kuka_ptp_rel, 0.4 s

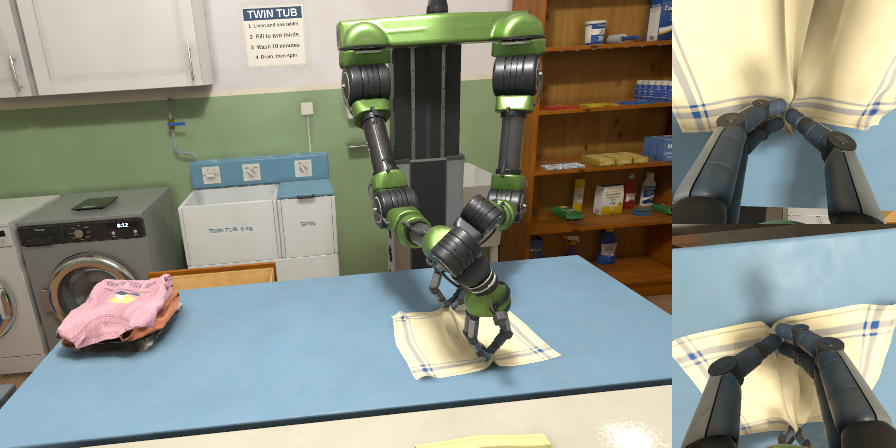R joints -8 31 66 38 -90 100, 651 -80 887, 2 -3 -100, 1 -100 3, 0, tips 0 -11 144, 12 0 146, -12 -1 146. L joints -33 6 102 33 -84 127, 428 -81 887, 0 -1 -100, 1 -100 1, 0, tips 0 10 146, 12 -6 147, -12 -6 146. Torso joints 668. Base. Camera 1482 -431 1458, -95 7 -31, 9 99 -6

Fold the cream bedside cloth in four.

R: PTP_REL {A1 0.01, A2 -0.10, A3 2.47, A4 0.05, A5 -1.87, A6 1.44}
R: GRIP(0.1)
L: PTP_REL {A1 0.30, A2 0.54, A3 1.58, A4 0.56, A5 -1.95, A6 1.18}
